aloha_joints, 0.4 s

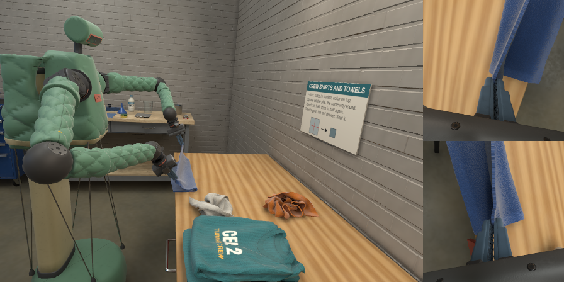R joints 33 70 -65 136 -149 49 -22, 562 -236 879, 53 36 -77, 83 0 56, 4. L joints 92 53 -115 133 49 -66 0, 610 173 946, 40 -9 -91, -92 0 -40, 2. Torso joints 753. Base. Camera 542 -1461 1387, 16 96 -24, 99 -14 7
[1.604, 0.930, -2.001, 2.326, 0.863, -1.151, 0.003, 0.02, 0.583, 1.221, -1.143, 2.370, -2.592, 0.859, -0.383, 0.04, 0.753, 0.000, 0.000, 0.000]

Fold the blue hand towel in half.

[1.666, 0.869, -1.955, 2.127, 1.320, -1.148, -0.266, 0.00, 0.684, 1.210, -1.128, 2.339, -2.338, 0.908, -0.482, 0.05, 0.753, 0.000, 0.000, 0.000]
